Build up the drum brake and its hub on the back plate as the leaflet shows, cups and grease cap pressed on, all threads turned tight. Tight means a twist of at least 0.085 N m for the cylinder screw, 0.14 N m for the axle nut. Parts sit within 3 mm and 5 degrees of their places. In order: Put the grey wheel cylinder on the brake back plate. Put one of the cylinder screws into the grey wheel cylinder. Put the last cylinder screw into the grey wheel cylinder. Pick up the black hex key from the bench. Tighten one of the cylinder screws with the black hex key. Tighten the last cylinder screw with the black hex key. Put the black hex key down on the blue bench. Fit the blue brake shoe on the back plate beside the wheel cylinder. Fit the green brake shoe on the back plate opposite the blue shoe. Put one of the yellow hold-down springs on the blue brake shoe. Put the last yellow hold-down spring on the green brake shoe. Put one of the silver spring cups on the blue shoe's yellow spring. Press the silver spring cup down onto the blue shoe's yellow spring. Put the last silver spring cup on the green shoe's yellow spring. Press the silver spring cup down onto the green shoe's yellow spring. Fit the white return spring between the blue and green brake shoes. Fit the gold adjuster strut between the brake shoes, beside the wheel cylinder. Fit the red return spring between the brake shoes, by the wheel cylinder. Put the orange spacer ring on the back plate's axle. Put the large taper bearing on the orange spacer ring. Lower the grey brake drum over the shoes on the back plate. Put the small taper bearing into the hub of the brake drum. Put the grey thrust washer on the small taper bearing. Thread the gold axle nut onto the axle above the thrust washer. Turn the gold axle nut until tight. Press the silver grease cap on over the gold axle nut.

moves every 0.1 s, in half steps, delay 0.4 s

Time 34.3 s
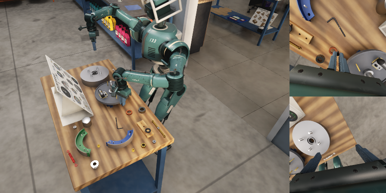C542 R404687608500600500480500598110e438640674 L465712474501600499419501559009e537648447

L428500582500526502500e414498552
L430510582500526502500e419506558
L434518575500526502500
L453530553500522500500
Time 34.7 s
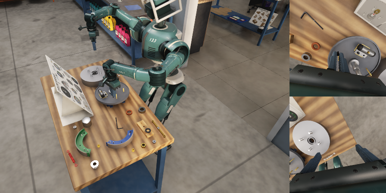C542 R404686608500600500480500598110e438640674 L449710492500600499431501572009e516646454

L473536529500514500500
L490526510500506502500
L498510502500502502500
hold
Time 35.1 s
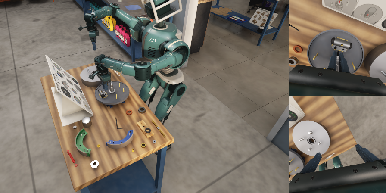C542 R404687608500600500480500598110e438640674 L435713509500600499446501584009e498647466

hold
hold
L500500498
L500502498
